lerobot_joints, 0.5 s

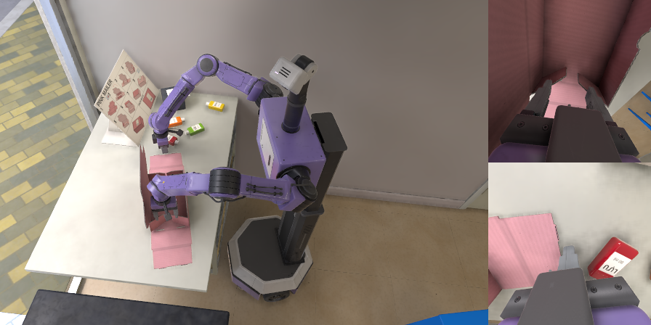R joints 112 35 29 84 -44 -55 38, 544 -310 12, 0 0 -100, 6 -100 0, 0. L joints 122 4 29 84 -23 -56 -34, 542 99 85, 1 1 -100, -100 -1 -1, 68. Torso joints 831. Base. Camera 409 857 1394, -14 -60 -79, -98 17 5
{"right_j1.pos": 111.7, "right_j2.pos": 35.1, "right_j3.pos": 28.6, "right_j4.pos": 83.9, "right_j5.pos": -44.4, "right_j6.pos": -55.3, "right_j7.pos": 37.6, "right_grip.pos": 0, "left_j1.pos": 121.6, "left_j2.pos": 4.2, "left_j3.pos": 29.2, "left_j4.pos": 84.2, "left_j5.pos": -23.0, "left_j6.pos": -55.9, "left_j7.pos": -34.2, "left_grip.pos": 72, "t1.pos": 831.4, "forward.pos": 0.0, "left.pos": 0.0, "turn_left.pos": 0.0}

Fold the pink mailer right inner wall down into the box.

{"right_j1.pos": 110.7, "right_j2.pos": 33.1, "right_j3.pos": 29.1, "right_j4.pos": 82.7, "right_j5.pos": -43.5, "right_j6.pos": -55.3, "right_j7.pos": 38.4, "right_grip.pos": 0, "left_j1.pos": 118.6, "left_j2.pos": 3.9, "left_j3.pos": 29.3, "left_j4.pos": 81.6, "left_j5.pos": -22.7, "left_j6.pos": -56.3, "left_j7.pos": -35.3, "left_grip.pos": 71, "t1.pos": 830.2, "forward.pos": 0.0, "left.pos": 0.0, "turn_left.pos": 0.0}
